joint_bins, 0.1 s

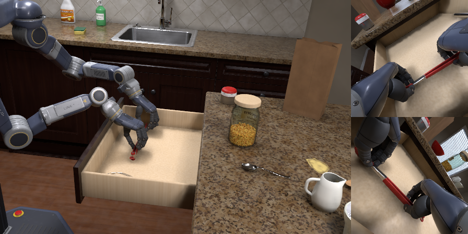R joints -57 31 21 74 -43 -66 29, 536 71 22, 20 -18 -96, 98 13 18, 10, tips 15 34 124, 21 59 125, 3 58 125, -12 57 121, -27 56 109. L joints 63 48 -84 91 46 -58 24, 537 219 23, -4 -20 -98, -100 9 2, 4, tips 16 -39 121, 21 -58 124, 4 -57 124, -13 -72 121, -28 -89 109. Torso joints 526. Camera 782 -1088 723, -8 90 -44, 99 12 6

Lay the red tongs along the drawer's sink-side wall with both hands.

128 129 128 131 129 125 125 0 128 128 128 128 128 128 128 128 128 128 128 128 128 128 128 128 130 130 132 128 124 132 0 128 128 128 128 128 128 128 128 128 128 129 128 128 128 128 128
